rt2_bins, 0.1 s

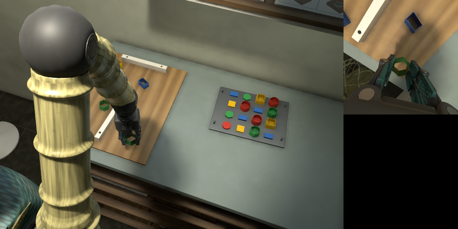R 511 -169 82, 0 0 -100, 33 -94 0, 38. Base. Camera -14 -488 1091, 54 17 -82, 31 -95 1

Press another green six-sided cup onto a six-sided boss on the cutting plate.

0 141 115 129 128 128 126 173 128 128 128
